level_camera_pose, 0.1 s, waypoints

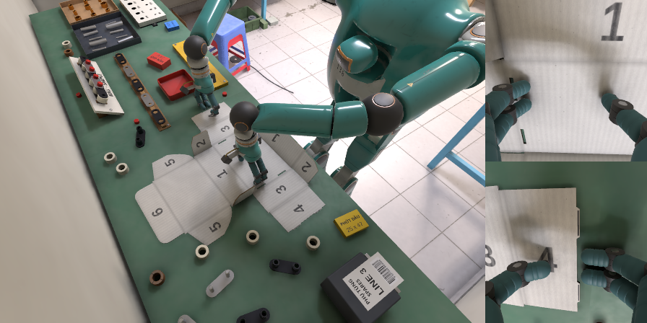R -124 747 749, 10 98 -18, -58 21 79, 30, tips 0 -24 130, 12 23 130, -12 22 130. L 18 732 487, 7 100 3, -55 2 83, 80, tips 0 49 145, 12 -48 146, -12 -48 147. Base. Camera 751, 0 82 57, 100 1 0
R469687437510598482442521579030t500500500i500500500m500500500 L505683372507600503445502583080t500500500i500500500m500500500 B500500500

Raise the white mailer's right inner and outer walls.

R469688437512598483436521574030i500501500m500502501 L505687372507599507445498583078i500505503m500499500
